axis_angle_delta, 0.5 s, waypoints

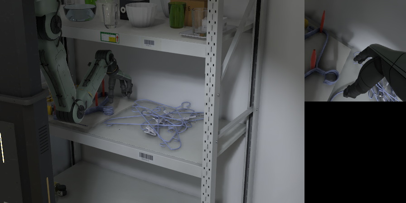R 659 32 105, 1 3 -100, 98 -18 0, 97, tips 19 -2 149, 30 114 152, 8 115 150, -13 48 79. Base. Camera -1274 -1101 901, 84 41 -35, 44 -90 -1

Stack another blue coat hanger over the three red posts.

position: -6.5 -5.1 -3.9; rotation: 0.10 0.00 1.00 24.9; gripper: 7.0; thumb: 0.1 1.4 0.0; index: 0.1 0.1 -0.1; middle: 0.0 -0.6 -0.1; ring: 0.0 0.0 -0.2
base: 0.0 0.0 0.0
